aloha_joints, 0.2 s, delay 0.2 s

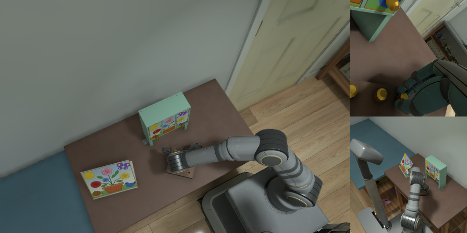R joints -32 37 25 98 138 -80 -30, 365 238 37, -1 0 -100, 26 -97 0, 9, tips 13 26 105, 21 46 106, 6 50 106. Torso joints 492. Base. Camera 144 461 1098, 35 -20 -91, -46 -89 2
[-0.554, 0.649, 0.434, 1.705, 2.400, -1.403, -0.524, 0.11, 0.013, 0.026, 0.105, 0.021, 0.046, 0.106, 0.006, 0.050, 0.106, 0.492, 0.000, 0.000, 0.000]

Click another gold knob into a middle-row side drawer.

[-0.556, 0.632, 0.437, 1.708, 2.402, -1.417, -0.525, 0.00, 0.014, 0.038, 0.101, 0.019, 0.040, 0.104, 0.005, 0.045, 0.103, 0.492, 0.000, 0.000, 0.000]
